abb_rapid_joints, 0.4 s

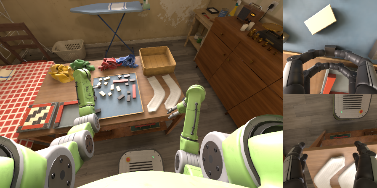R joints 18 -37 61 92 67 -155 -41, 359 -285 71, 0 0 -100, 0 100 0, 126, tips 18 -74 147, 18 74 147, -18 74 147, -18 -74 147. L joints 14 29 5 71 124 132 131, 565 353 20, -4 13 -99, -97 -25 0, 20, tips 18 18 131, 18 -18 130, -18 -6 130, -18 6 130. Torso joints 692. Base. Camera 103 -5 745, 55 -4 -84, -8 -100 0
T_ROB_R: MoveAbsJ [17.5,-36.8,60.7,91.7,66.5,-155.5,-41.1], vmax, fine, tool0;
T_ROB_R: g_MoveTo 126.1;
T_ROB_R: Set_thumb [18.4,-73.8,146.7];
T_ROB_R: Set_index [18.4,73.7,146.7];
T_ROB_R: Set_middle [-18.4,73.7,146.7];
T_ROB_R: Set_ring [-18.4,-73.7,146.7];
T_ROB_L: MoveAbsJ [13.9,28.6,4.5,71.3,123.8,131.6,130.7], vmax, fine, tool0;
T_ROB_L: g_MoveTo 19.9;
T_ROB_L: Set_thumb [18.4,17.8,130.7];
T_ROB_L: Set_index [18.4,-18.2,130.4];
T_ROB_L: Set_middle [-18.4,-6.2,129.9];
T_ROB_L: Set_ring [-18.4,5.7,130.3];
Set_torso [691.6];
Set_base [0.0,0.0,0.0];

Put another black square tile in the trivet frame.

T_ROB_R: MoveAbsJ [17.5,-36.9,60.8,91.8,66.5,-155.5,-41.0], vmax, fine, tool0;
T_ROB_L: MoveAbsJ [15.5,27.0,9.2,73.4,117.6,140.1,120.4], vmax, fine, tool0;
T_ROB_L: g_MoveTo 4.8;
T_ROB_L: Set_thumb [18.4,9.8,127.8];
T_ROB_L: Set_index [18.4,-6.1,125.6];
T_ROB_L: Set_middle [-18.4,3.9,124.9];
T_ROB_L: Set_ring [-18.4,-4.5,125.1];
Set_base [-0.2,0.2,0.0];
